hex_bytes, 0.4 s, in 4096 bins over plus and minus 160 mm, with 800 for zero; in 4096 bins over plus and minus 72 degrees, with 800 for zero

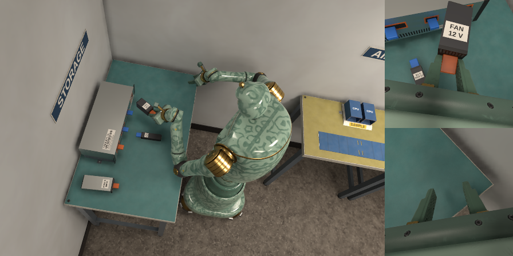R 207 1586 1149, -50 79 37, 59 -1 81, 48. L -28 1476 821, -55 71 43, 62 0 78, 25. Base. Camera 1654, 11 89 45, 99 -13 0

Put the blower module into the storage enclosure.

800800800800800800903846A8EA259568046ADFFF800800800
